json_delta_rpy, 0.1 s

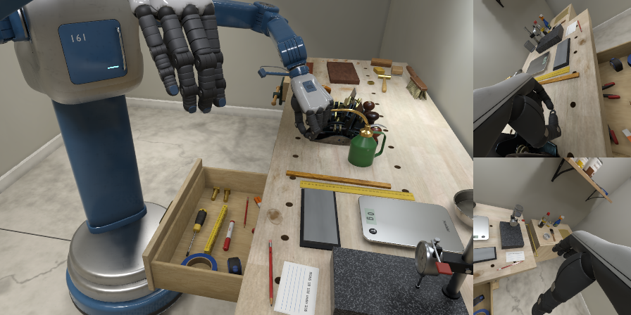R 838 5 681, 0 0 -100, 100 0 0, 136, tips 21 -15 175, 30 148 177, 6 149 178, -18 150 173, -40 147 146. L 610 521 323, 3 11 -99, -98 19 -1, 3, tips 24 -48 155, 25 -83 157, 9 -62 95, -14 -59 85, -30 -58 77. Camera 1337 -226 873, -71 46 -53, 54 84 0

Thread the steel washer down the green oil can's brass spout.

{"right": {"position": {"x": 0.0, "y": 0.2, "z": 0.0}}, "left": {"position": {"x": 0.4, "y": -3.8, "z": 10.1}, "rotation": {"roll": 3.7, "pitch": -0.7, "yaw": -1.1}, "grip": 0.00, "thumb": {"thumb_x": 0.7, "thumb_y": -0.9, "thumb_z": -0.5}, "index": {"index_x": 0.9, "index_y": 1.6, "index_z": -0.9}}}
